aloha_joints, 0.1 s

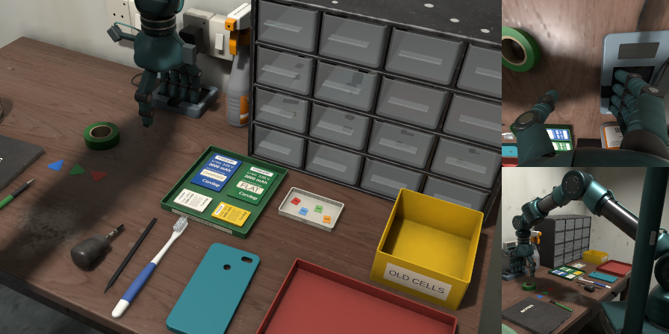R joints -47 54 72 0 56 1, 494 505 38, -3 -3 -100, 70 71 -4, 89, tips 0 -55 144, 35 52 147, 12 52 147, -12 52 147, -35 52 147. Camera 355 -341 598, 27 72 -65, 94 -33 2
[-0.816, 0.936, 1.262, -0.002, 0.985, 0.025, 0.71, 0.000, -0.055, 0.144, 0.035, 0.052, 0.147, 0.012, 0.052, 0.147, -0.012, 0.052, 0.147, -0.035, 0.052, 0.147]

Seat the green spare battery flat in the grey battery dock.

[-0.816, 0.917, 1.308, -0.023, 0.967, 0.128, 0.70, 0.000, -0.055, 0.144, 0.035, 0.052, 0.147, 0.012, 0.052, 0.147, -0.012, 0.052, 0.147, -0.035, 0.052, 0.147]
